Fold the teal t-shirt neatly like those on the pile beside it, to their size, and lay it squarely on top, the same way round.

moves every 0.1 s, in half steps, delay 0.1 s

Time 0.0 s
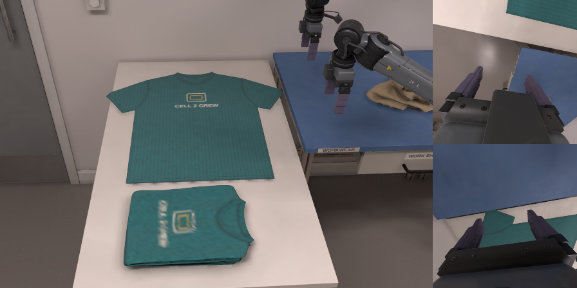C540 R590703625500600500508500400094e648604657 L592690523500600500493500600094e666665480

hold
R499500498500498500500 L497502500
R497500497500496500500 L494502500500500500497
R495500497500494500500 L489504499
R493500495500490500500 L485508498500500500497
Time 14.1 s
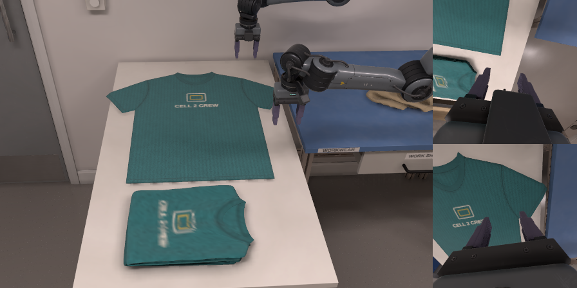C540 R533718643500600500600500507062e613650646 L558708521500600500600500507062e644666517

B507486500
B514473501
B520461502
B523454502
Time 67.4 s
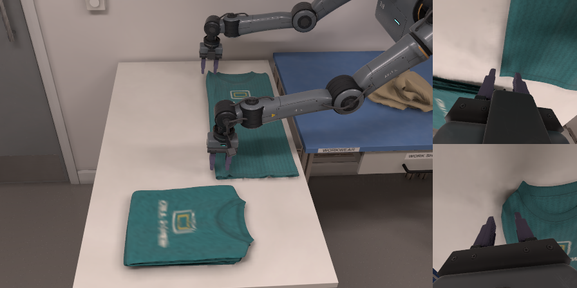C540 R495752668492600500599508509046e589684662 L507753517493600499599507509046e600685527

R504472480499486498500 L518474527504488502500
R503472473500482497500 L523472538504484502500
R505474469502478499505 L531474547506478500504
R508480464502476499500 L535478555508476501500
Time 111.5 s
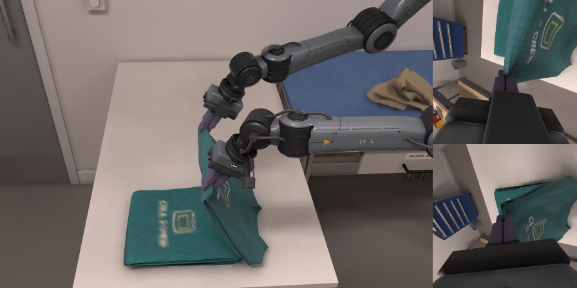C540 R494692488450586496586550506007e606629519 L498692433450586505586550506008e613629412

R487508498499500508500 L487506498499500508500
R494504500500500506500 L493504498500500506500
hold
hold
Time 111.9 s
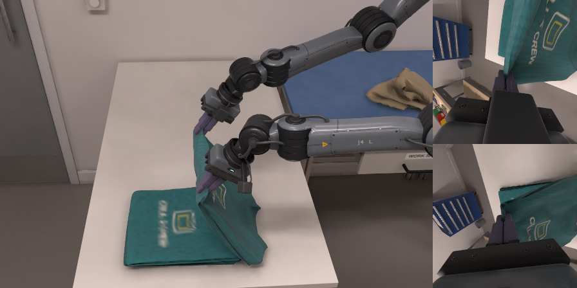C540 R491693487445584496583555506007e605629519 L495693433445584505584554506008e612628412

hold
hold
hold
hold
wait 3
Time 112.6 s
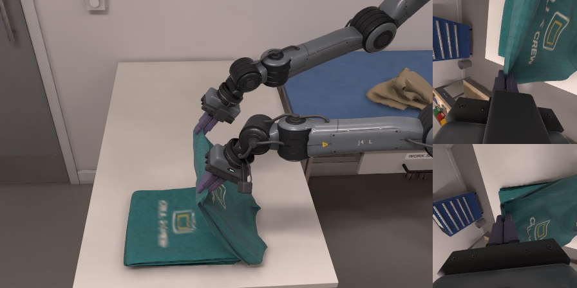C540 R491693488445584496583555506006e605629519 L495694433445584505584554506008e612628412

hold
hold
hold
hold
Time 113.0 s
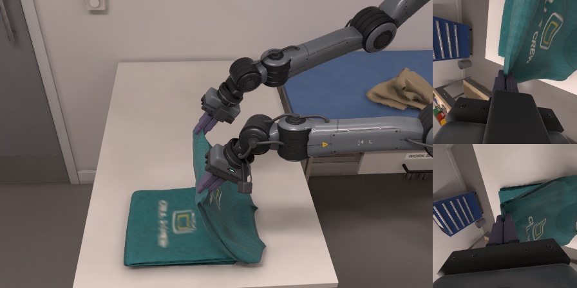C540 R491693488445584496583555506006e605629519 L495694433445584505584554506008e612628412

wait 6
Re501502492 L500498500
hold
R499498498 Le502508506
hold
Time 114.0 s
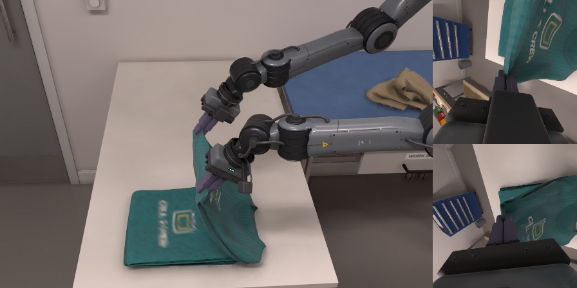C540 R491693487445584496583555506006e605629518 L495693432445584505584554506008e612629412

Re501512502 Le503514500
Re503518503 L498498501e503518497
Re503520503 Le503520497
Re503520503 Le503520497
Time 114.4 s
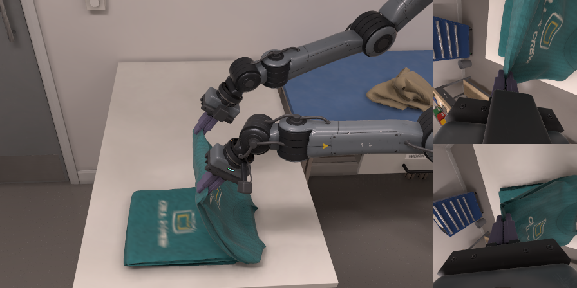C540 R491693488445584496583555506006e606631519 L495693433445584505584554506008e613631413

Re501522502 Le503522497
Re501524502 Le503524497
R500498500e503526503 Le503526497
Re501528504 Le503528497
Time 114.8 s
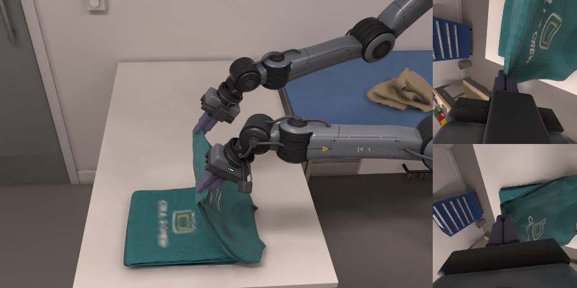C540 R491693488445584496583555506006e606636519 L495693433445584505584554506008e613636412

Re500530503 Le502530499
Re500532503 Le502532499
Re500532503 Le502534499
Re498532501 Le500534500
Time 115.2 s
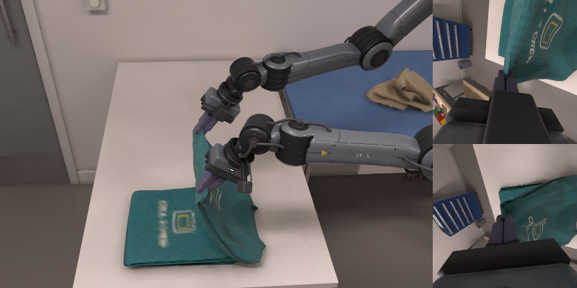C540 R491693488445584496583555506006e607643520 L495693433445584505584554506008e614643412

Re498534501 Le500536500
Re497536503 Le499536498
Re497536503 Le497536500
Re496536501 Le497536500
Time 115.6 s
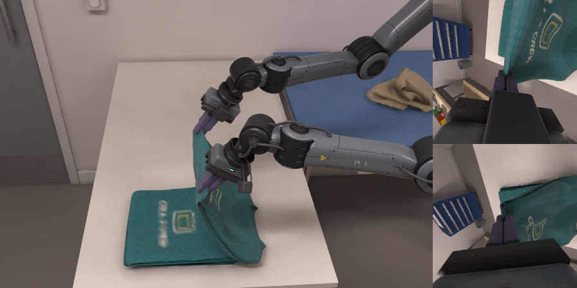C540 R491693488445584496583555506006e607650520 L495693433445584505584554506008e614650412

Re494534500 Le496536501
Re493534501 Le497536503
Re493534501 Le495536504
Re493534501 Le494536502
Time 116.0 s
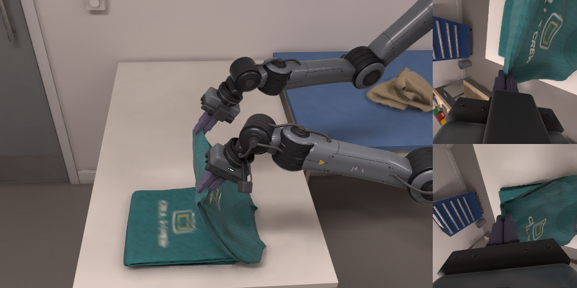C540 R491693488445584496583555506006e606658521 L495693433445584505584554506008e613658412

Re492534499 L500498500e494534502
Re492532499 Le494534502
Re492530499 Le493532504
Re492530499 Le493530504
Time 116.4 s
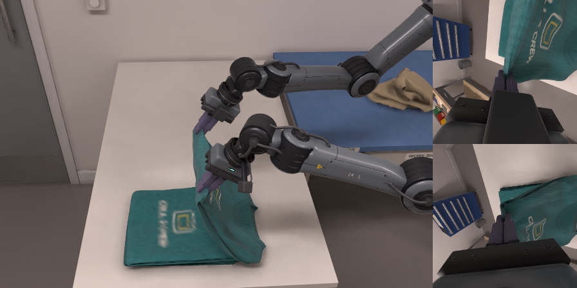C540 R491693488445584496583555506006e604666521 L495693433445584505584554506008e612666413

Re490528501 Le491530505
Re489528499 Le491528505
Re490528498 Le491528505
Re490528498 Le490530504
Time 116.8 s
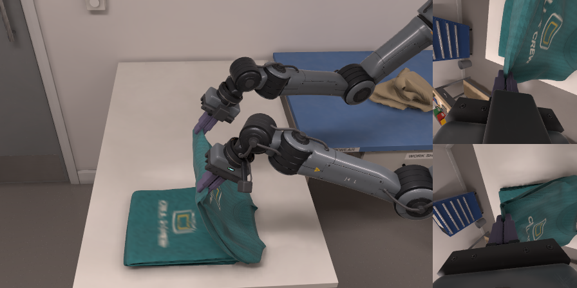C540 R491693488445584496583555506006e603672521 L495693433445584505584554506008e611672414

Re489528499 Le490530504
Re487528498 Le488528505
Re487526498 Le490528506
Re487526498 Le490528506
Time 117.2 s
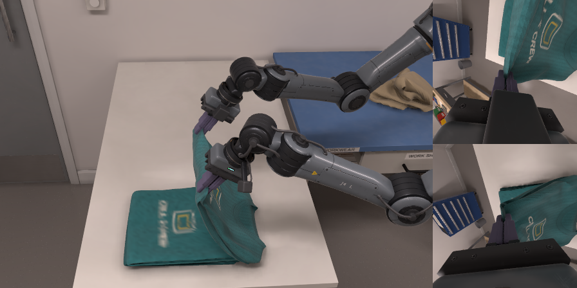C540 R491693488445584496583555506006e600679521 L495693433445584505584554506008e608679414

Re487526498 Le488526505
Re487524498 Le488526505
Re487524498 Le488526505
Re487524498 Le488526505
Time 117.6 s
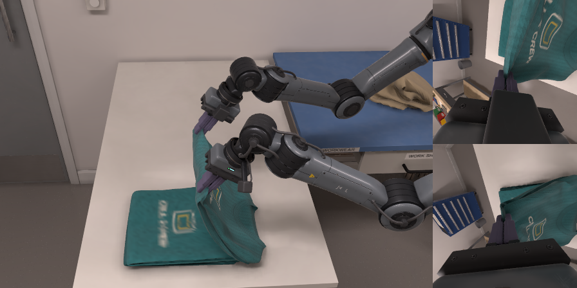C540 R491693488445583496583555506006e598684520 L495693433445584505584554506008e606685416

Re487524498 Le488524505
Re486522496 Le488524505
Re486522496 Le488524505
Re487522498 Le488524505
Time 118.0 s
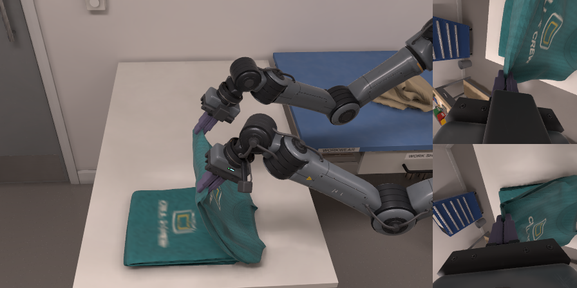C540 R491693488445584496583555506006e595690519 L495693433445584505584554506008e604690417

Re487520498 Le488522505
Re487520498 Le488522505
Re487520498 L499500498e487520503
Re487520498 Le487520503
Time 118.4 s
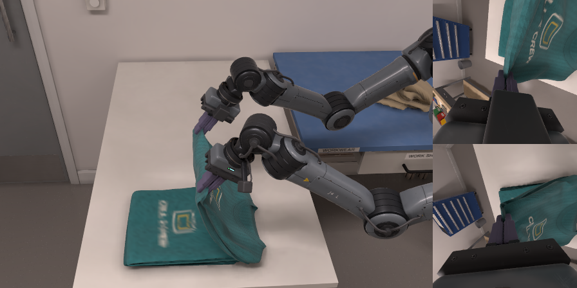C540 R491693488445584496583555506006e593695519 L495693433445584505584554506008e601695418

Re487518498 Le488520505
Re489518496 Le488518505
Re490516498 Le490516504
Re492512497 Le491514502
